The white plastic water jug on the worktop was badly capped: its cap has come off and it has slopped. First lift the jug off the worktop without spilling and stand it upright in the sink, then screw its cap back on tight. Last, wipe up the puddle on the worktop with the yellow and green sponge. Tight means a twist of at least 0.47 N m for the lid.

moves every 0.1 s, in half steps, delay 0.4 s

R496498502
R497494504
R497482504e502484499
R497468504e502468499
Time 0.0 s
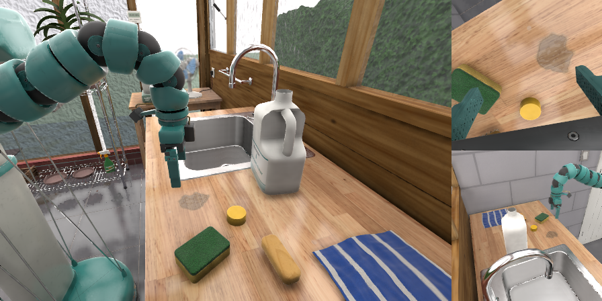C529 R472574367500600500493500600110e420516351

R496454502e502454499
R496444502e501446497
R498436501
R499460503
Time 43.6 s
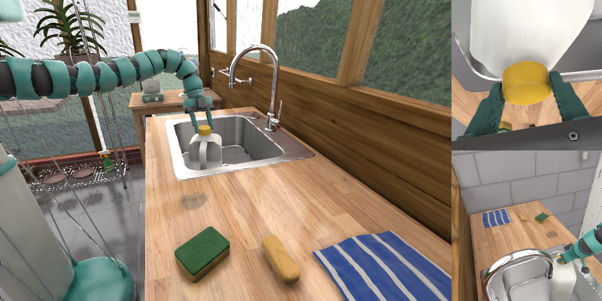C529 R479586457524587457587500549053e418527454

R496500502502498499500
R496498502502496499500
R498498501500486500500
R500498500498472501500
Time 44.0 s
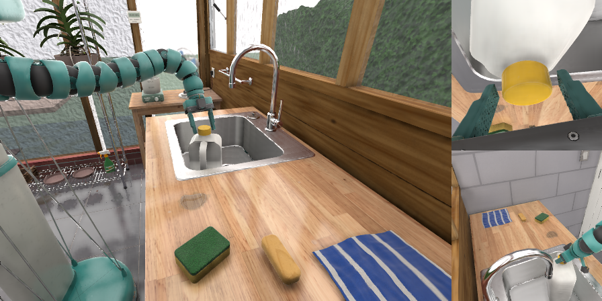C529 R479586457524587458587500549070e418526453

R499500498500456500500
R497500499500444500500
R497498499500438500500
R498498501500436500500
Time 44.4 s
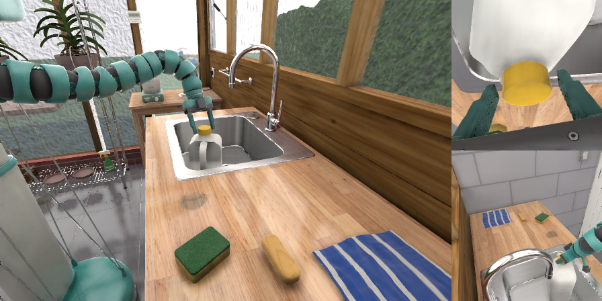C529 R479586457527588460583500555070e417529452

R498500501499438498500
R498500501499446498500
R498500501497458499500
R500500500500470500500
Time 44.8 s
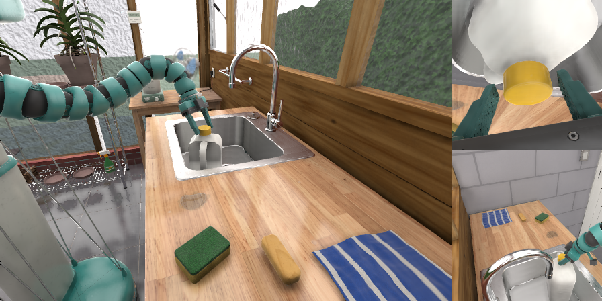C529 R479586458540588475554500584070e408541448

R499498503500482500500
R498498501
hold
hold
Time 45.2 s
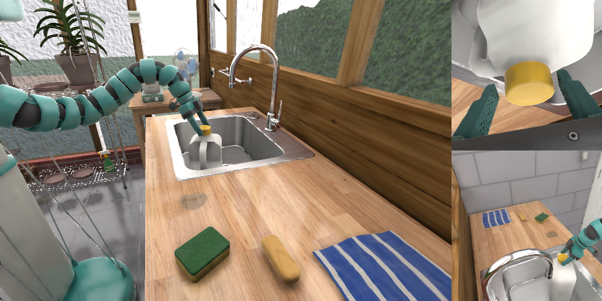C529 R479586457547588490521500598070e401547444

hold
R496498502500500500493
R496498505
hold
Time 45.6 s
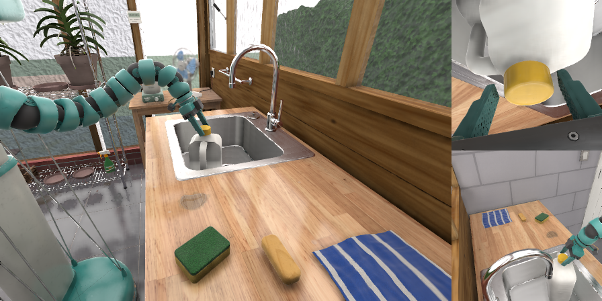C529 R479586458547588493516500599070e400548443

hold
R498500501500500500493
hold
R498498501500500500493
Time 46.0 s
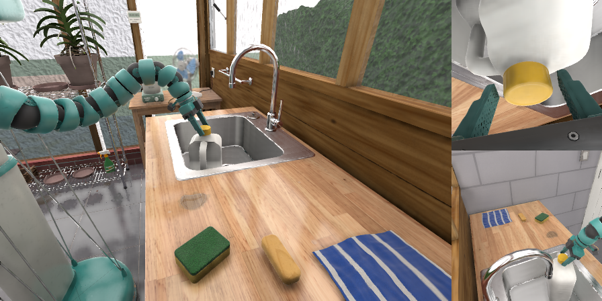C529 R479586458547588493516500599070e400547443

hold
R498498501500500500493
hold
R497498499500500500493
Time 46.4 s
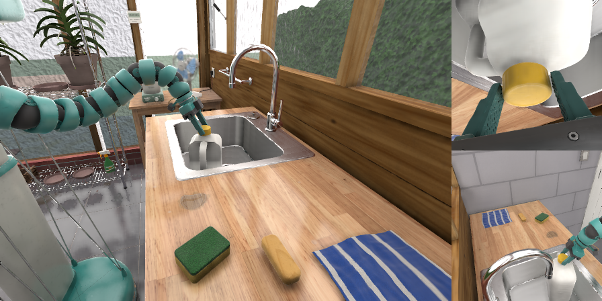C529 R479586458547588493516500599053e400547443

hold
hold
R498500501
R498506501
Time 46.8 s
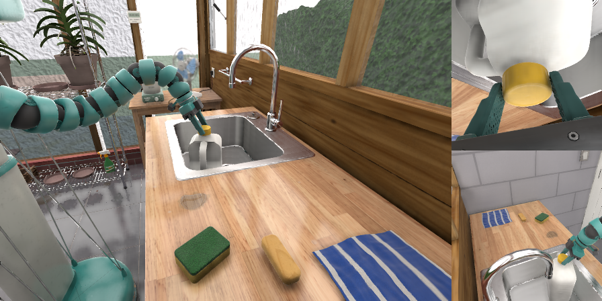C529 R479586458547588493516500599053e400547443

R498512501
R497518499500502500500
R497524499
R497530499500504500500
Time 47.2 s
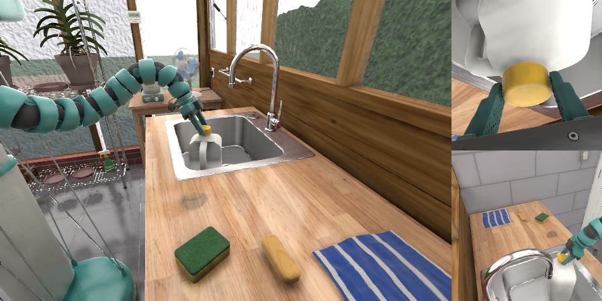C529 R479586458547588493516500599053e400547443

R497532499500506500500
R497534499500508500500
R497536499500512500500
R497536499499514503500
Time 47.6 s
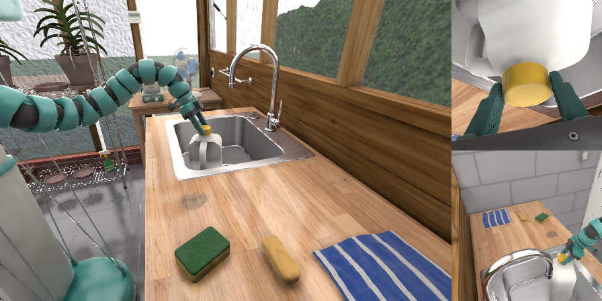C529 R479586458547588493516500599053e401547443

R497538499500514504500
R497538499500514504500
hold
R504502503500500500500
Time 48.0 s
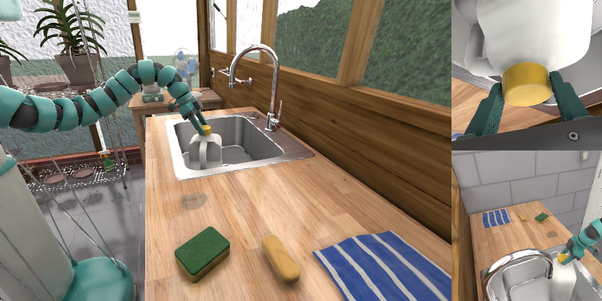C529 R479586458549587492517499599053e400548443

hold
hold
hold
hold
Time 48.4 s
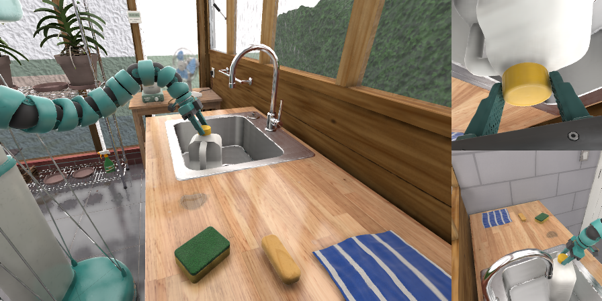C529 R479586458549587492518499598053e400548443

R499504503
R499506503500500500519
hold
hold
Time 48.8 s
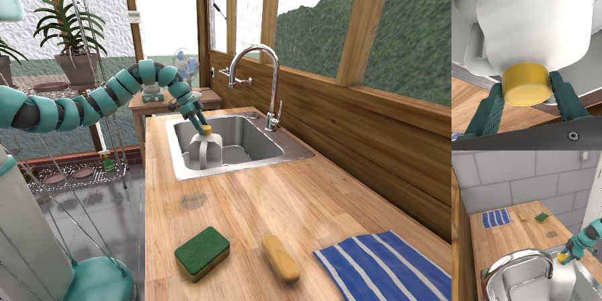C529 R479586458549587492518500598053e400548443

hold
R496496500
R494486501
R496476500
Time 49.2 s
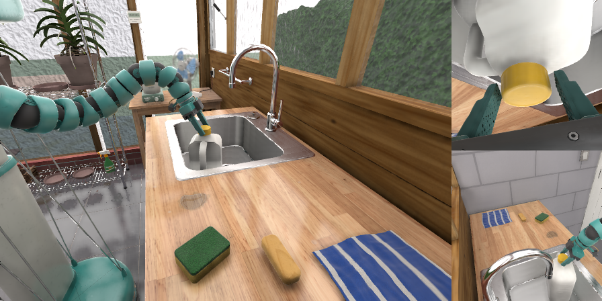C529 R480587458548587492518500598072e400548443

R498456496
R500440487499496498526
R500452454499490498500
R500478420499484498500
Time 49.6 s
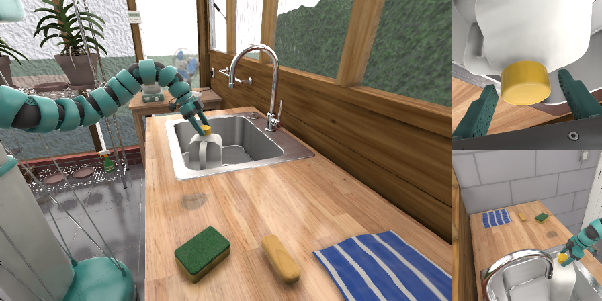C529 R480585458548587492518500598072e400548443

R500502400499480498500
R500512395499478498500
R499518394499478498500
R500516395499480498500
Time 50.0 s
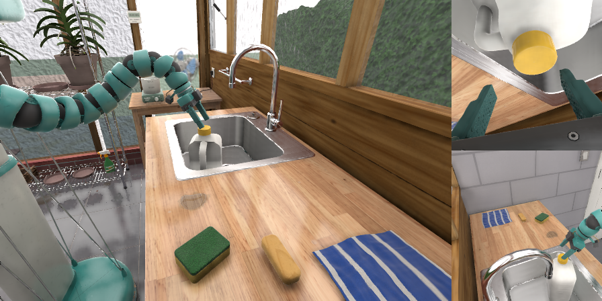C529 R480576452550587494513500599087e400543443

R499518398499480498500
R501512397499480498500e507496442
R499514398499478498500e504488441
R497514399499478498500e512492434
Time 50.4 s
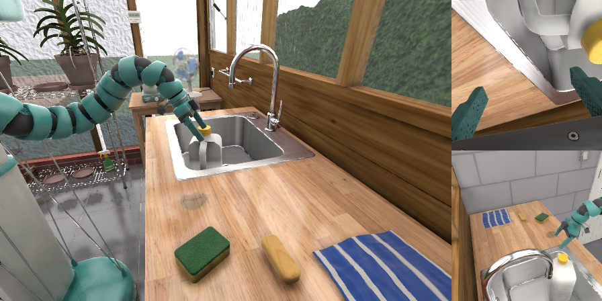C529 R480578430551586502497499600098e399549433

R497514399499478498500e521502425
R498512401500480500500
R499512398500480500500
R499514398501478497500
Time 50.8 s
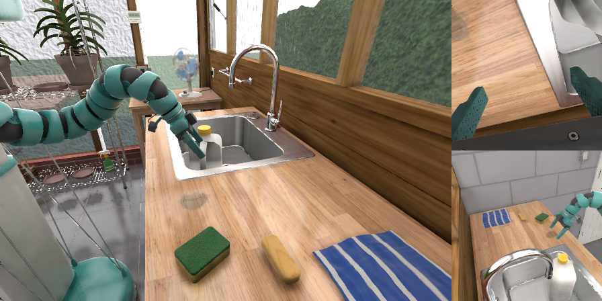C529 R481582408552585511481499598098e400550420

R497514399501478497500
R496514402501478497500
R498512401501480497500
R498512401502480499500
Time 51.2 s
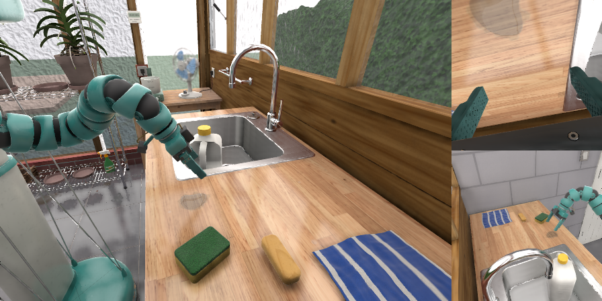C529 R481585386550585518466500594098e405551403

R495512400500478500500
R495512400501478497500
R498512401501478497500
R497510403501480497500
